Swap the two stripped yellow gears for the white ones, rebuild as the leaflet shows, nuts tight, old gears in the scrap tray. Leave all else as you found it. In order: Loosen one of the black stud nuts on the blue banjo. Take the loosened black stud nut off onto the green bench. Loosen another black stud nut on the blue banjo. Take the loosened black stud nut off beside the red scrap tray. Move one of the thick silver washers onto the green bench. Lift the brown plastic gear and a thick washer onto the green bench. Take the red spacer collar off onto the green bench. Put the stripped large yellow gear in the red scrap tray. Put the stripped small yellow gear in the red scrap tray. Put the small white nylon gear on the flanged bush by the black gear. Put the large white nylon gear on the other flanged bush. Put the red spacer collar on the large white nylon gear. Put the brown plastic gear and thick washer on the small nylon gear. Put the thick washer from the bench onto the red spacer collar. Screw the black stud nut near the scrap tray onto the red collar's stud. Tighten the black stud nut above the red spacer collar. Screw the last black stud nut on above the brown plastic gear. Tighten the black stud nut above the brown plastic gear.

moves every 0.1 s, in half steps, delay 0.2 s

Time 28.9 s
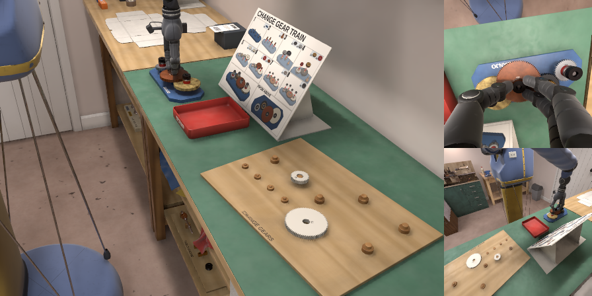C533 R460655626500600500463500593017t500479676i515518677m485519677e500519541

R498496504502404499500e487460517
R498498504500406500500
R498498504500404500500e486462518
R498498504502404499500
R495498504502404499500e482462520
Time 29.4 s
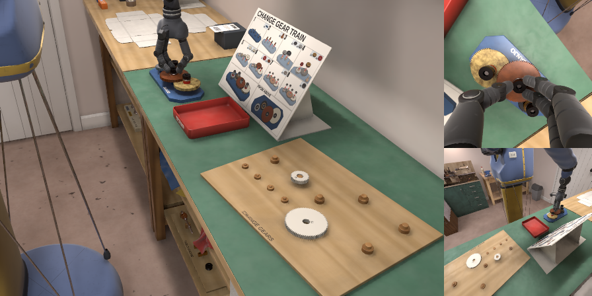C533 R461655627500600500404500527017t500480676i515519677m485519677e496507546

R495498504500402500500
R497498502500400500500e476460528
R497498502502400499500
R496498501502400499500
R496498501500398500500e473462527
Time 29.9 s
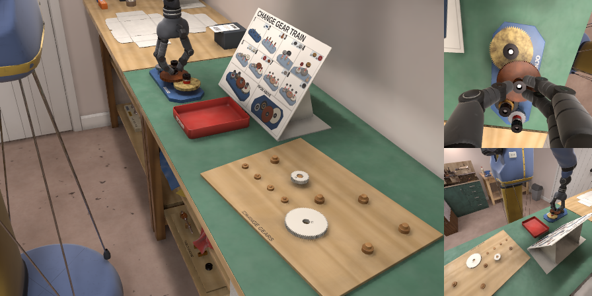C533 R461655627500600500422500438017t500480676i515519677m485519678e490495553

R496500501501400502500
R496498501503400500500e468464528
R496498498502400499500
R496500498502400499500
R496500498502400499500e465468530
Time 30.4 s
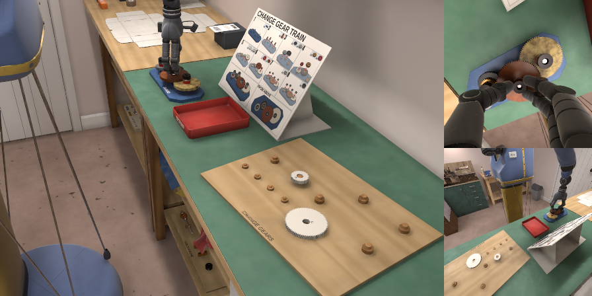C533 R460655628500600500508500400017t500480676i515519677m485519678e481484561

R496500498502400499500
R498500497500402500500e462470530
R499500496501400502500
R498500497501398502500e457474533
R500500497502404499500
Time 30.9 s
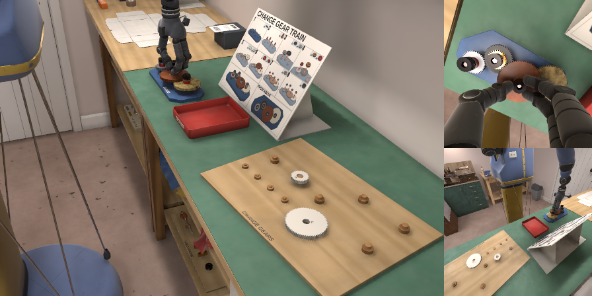C533 R460654628500600500586500449017t500480676i515519677m485519677e470475570

R500500497502438499500
hold
hold
hold
R499498498500500500500
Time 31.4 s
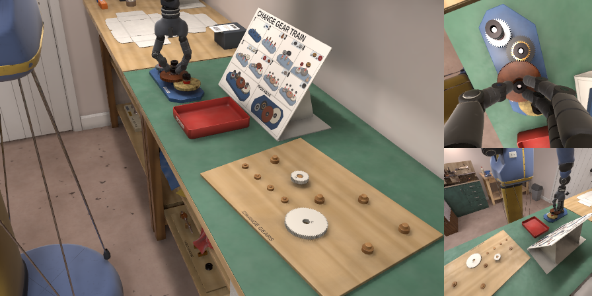C533 R460654627500600500600500504017t500480676i515519677m485519677e463471575

hold
hold
hold
R497498500500500500500t500510496m500492497
hold
hold
